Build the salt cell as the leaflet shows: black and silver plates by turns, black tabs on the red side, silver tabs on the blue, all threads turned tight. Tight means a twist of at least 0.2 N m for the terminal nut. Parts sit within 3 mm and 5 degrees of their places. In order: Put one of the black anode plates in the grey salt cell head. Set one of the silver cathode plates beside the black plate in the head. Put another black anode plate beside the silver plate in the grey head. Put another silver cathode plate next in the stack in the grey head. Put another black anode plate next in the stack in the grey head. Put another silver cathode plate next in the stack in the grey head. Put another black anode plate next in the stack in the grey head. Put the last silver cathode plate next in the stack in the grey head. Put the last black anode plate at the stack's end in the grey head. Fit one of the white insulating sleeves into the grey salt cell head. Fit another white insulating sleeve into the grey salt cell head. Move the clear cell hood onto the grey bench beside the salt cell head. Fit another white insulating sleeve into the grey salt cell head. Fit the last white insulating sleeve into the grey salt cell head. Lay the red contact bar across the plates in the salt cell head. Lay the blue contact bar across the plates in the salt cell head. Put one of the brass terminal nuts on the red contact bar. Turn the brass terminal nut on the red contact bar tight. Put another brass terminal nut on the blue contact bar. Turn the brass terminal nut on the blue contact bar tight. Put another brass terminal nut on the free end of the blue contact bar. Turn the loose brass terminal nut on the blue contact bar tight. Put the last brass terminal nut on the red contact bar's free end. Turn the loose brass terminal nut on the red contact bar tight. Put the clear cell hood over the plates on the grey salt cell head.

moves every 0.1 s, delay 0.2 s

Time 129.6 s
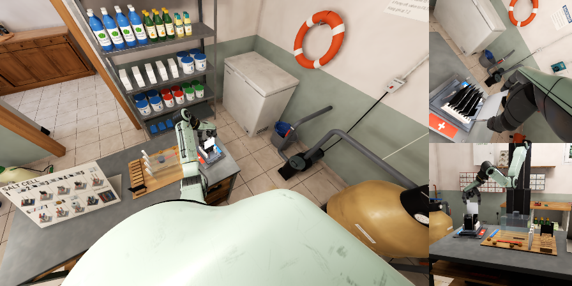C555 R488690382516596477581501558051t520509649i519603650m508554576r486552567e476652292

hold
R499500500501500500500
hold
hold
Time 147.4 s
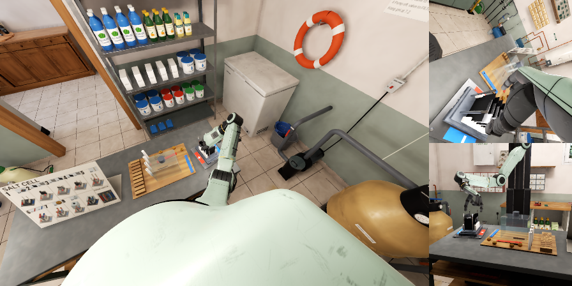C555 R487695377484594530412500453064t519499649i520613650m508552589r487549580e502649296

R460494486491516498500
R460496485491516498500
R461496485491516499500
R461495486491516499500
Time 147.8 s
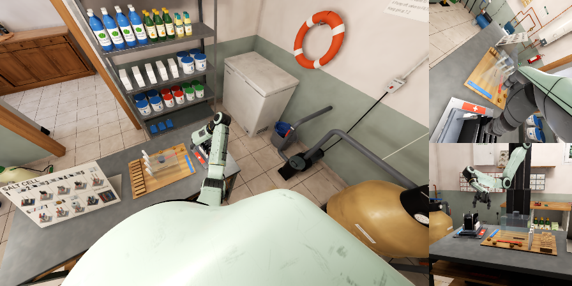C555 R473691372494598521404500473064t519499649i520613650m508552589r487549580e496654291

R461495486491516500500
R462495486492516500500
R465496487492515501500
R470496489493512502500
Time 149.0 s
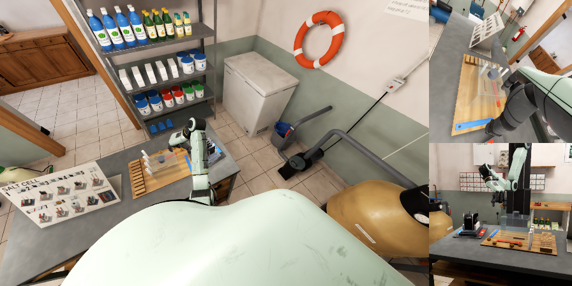C555 R445688361500600500401500513064t519499649i520613650m508552589r487549580e484659282

R500501503 B520499454
B523499449
R501500501 B523499450
B521499455
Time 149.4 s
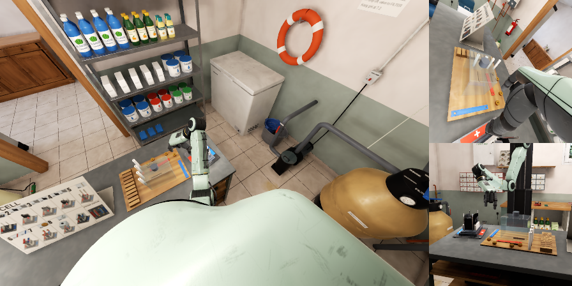C555 R445688361500600500401500513064t519499649i520613650m508552589r487549580e484659281

B516499464
B510500478
hold
R499499498
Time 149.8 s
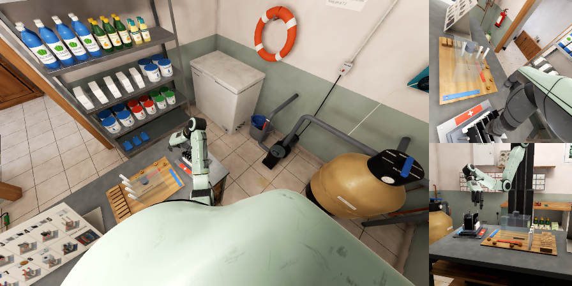C555 R446688360500600500401500513064t519499649i520613650m508552589r487549580e484659280

hold
R500500499
hold
hold
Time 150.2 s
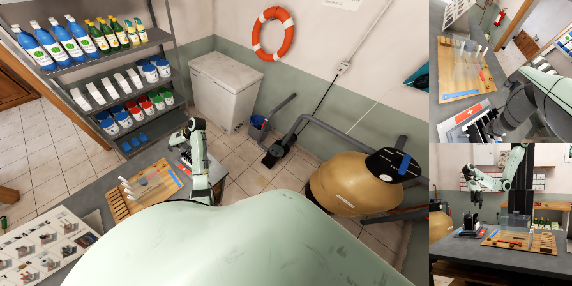C555 R445688361500600500401500513064t519499649i520613650m508552589r487549580e484659282

hold
hold
hold
Rt500498500i502503500m499501508
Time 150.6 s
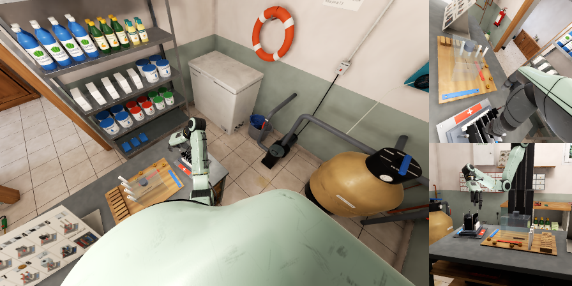C555 R445688360500600500401500513064t519499649i520613650m508552589r487549580e484659281

Rt500494500i506507500m498508530
Rt500490500i507509500m498537553
Rt500490499i508509499m499565550
Ri506506499m501562529
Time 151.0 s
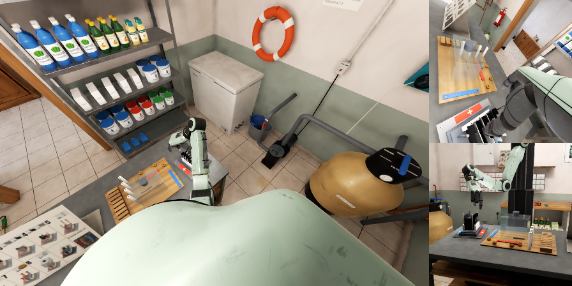C555 R445688360500600500401500513078t519493649i525620650m506560621r487549580e484659281

Rm504535506
Rm502516500
hold
hold
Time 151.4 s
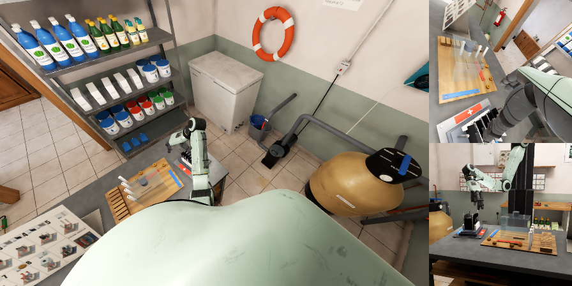C555 R445688361500600500401500513115t519487648i531626649m508620649r487549580e484659281

hold
R485501494500501500500t500506501i500497501m500498500
R468502489500503500500t500510501i500494501m500494500
R459503486500504500500t500512501i500491501m500491500
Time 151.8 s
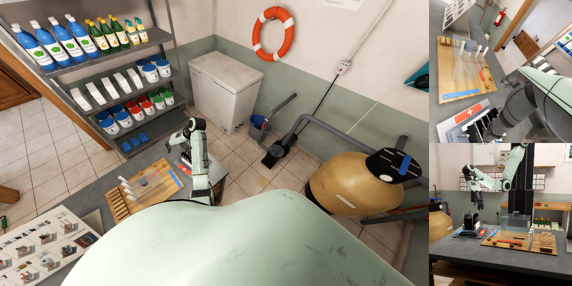C555 R444688360500600500401500514115t519487648i531626649m508625650r487549580e484659281

R455503484500504500500t500512500i500490500m500489500
R453503484500504500500t500511500i500490500m500489500
R452503483500504501500t500511500i500490500m500489500
R452503483500504501500t500511500i500490500m500489500
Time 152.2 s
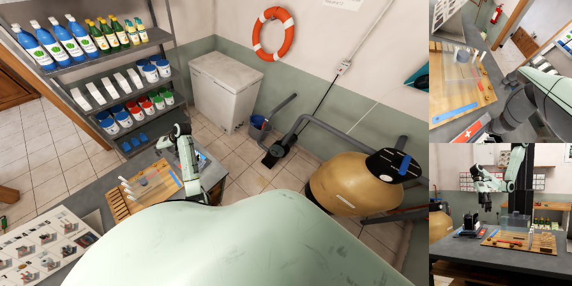C555 R423689353501600500402501520090t520504649i531612650m508613650r487549580e477661275

R451503483501504501500t500511500i500490500m500489500
R450503483501504501500t500511500i500490500m500489500
R451503482500504501500t500510500i500489500m500489500
R451503483500505501500t500508500i500489500m500489500
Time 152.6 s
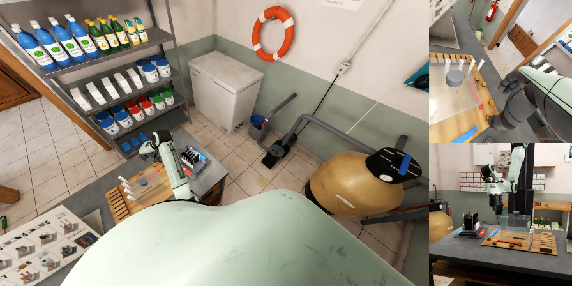C555 R401691346501600500404501526064t519517649i531600650m508599650r487549580e470662271

R451504483500505501500t500508500i500489500m500489500
R451503483501504501500t500509500i500489500m500489500
R451503483501504501500i500494500m500494500
R451503483500504501500t500503500i500495500m500496500
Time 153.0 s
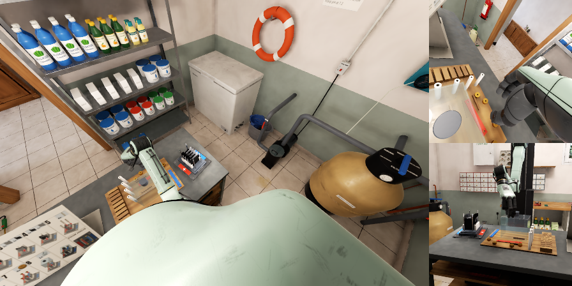C555 R379692338501600500406501533039t519527649i531586650m508585650r487549580e462660269

R453504484500504501500
R457508486501504501500t500504499i500495499m500496499r500500499
R464515488500504500500t500500499i500498500m500499500r500499500
R477523492500504501500t500501500i500500499
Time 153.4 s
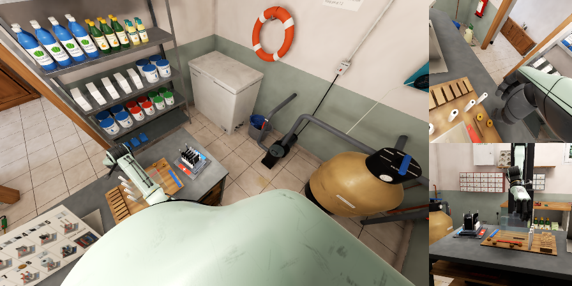C555 R359695331500600500408500539031t520531649i531581650m508581650r487549579e452657269

R488526496501503501500i500501500r500500501
R496518499
hold
hold
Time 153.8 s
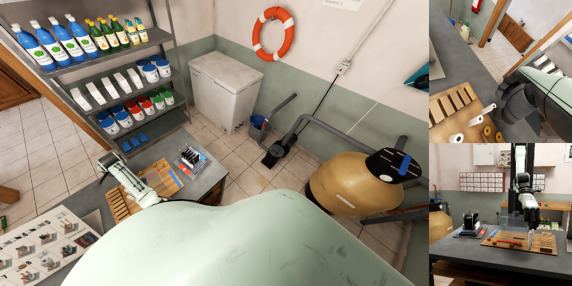C555 R352704328501600500410501543030t519532649i531580650m508580650r487548580e448656268

R501500500
R500502500
R500510501
R501518501
